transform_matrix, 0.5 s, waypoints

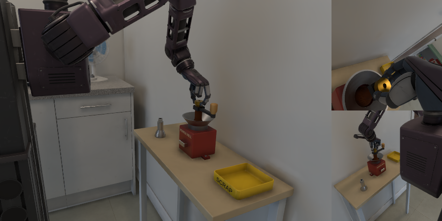R 475 -98 191, 0 0 -100, 46 -89 0, 22, tips 18 22 104, 20 59 105, 4 55 105, -8 34 49, -18 34 44. Base. Camera 42 -771 386, 40 87 -28, 91 -41 1
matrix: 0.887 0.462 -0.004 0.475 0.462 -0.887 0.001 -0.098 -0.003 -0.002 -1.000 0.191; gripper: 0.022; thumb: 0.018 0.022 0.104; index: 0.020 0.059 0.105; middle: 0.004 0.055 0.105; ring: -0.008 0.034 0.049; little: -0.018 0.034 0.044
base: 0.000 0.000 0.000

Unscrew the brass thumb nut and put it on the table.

matrix: 0.686 0.727 0.002 0.477 0.727 -0.686 0.001 -0.098 0.002 0.001 -1.000 0.191; gripper: 0.007; thumb: 0.011 0.051 0.092; index: 0.018 0.042 0.100; middle: 0.005 0.043 0.100; ring: -0.008 0.035 0.048; little: -0.018 0.035 0.042
